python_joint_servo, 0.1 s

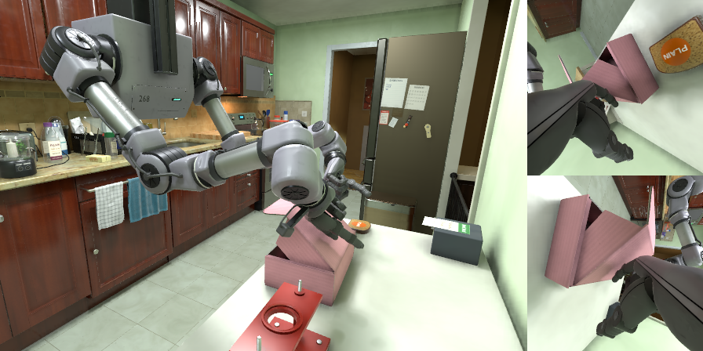R joints 40 -5 71 45 -93 -139, 660 -73 140, 67 39 -63, -62 76 -20, 52, tips 15 1 125, 25 92 126, 5 43 74, -11 40 66, -27 38 59. L joints 26 3 91 53 -85 -150, 636 134 152, 84 -39 -37, 52 76 38, 51, tips 15 -1 125, 25 -91 126, 5 -43 75, -11 -40 66, -27 -38 60. Torso joints 611. Base. Camera 765 -640 404, -45 86 -24, 88 47 2
right.servo_j([0.694, -0.093, 1.235, 0.784, -1.617, -2.430])
right.gripper.move(0.052)
right.move_thumb(0.015, 0.001, 0.125)
right.move_index(0.025, 0.092, 0.126)
right.move_middle(0.005, 0.043, 0.074)
right.move_ring(-0.011, 0.040, 0.066)
right.move_little(-0.027, 0.038, 0.059)
left.servo_j([0.453, 0.050, 1.588, 0.932, -1.488, -2.612])
left.gripper.move(0.051)
left.move_thumb(0.015, -0.001, 0.125)
left.move_index(0.025, -0.091, 0.126)
left.move_middle(0.005, -0.043, 0.075)
left.move_ring(-0.011, -0.040, 0.066)
left.move_little(-0.027, -0.038, 0.060)
torso.move(0.611)
base.move(0.000, 0.000, 0.000)

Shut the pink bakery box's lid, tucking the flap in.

right.servo_j([0.782, -0.143, 1.057, 0.738, -1.622, -2.370])
right.move_thumb(0.015, 0.000, 0.124)
right.move_middle(0.005, 0.044, 0.075)
left.servo_j([0.449, 0.050, 1.591, 0.933, -1.489, -2.611])
left.gripper.move(0.052)
left.move_thumb(0.014, -0.001, 0.125)
left.move_index(0.024, -0.092, 0.126)
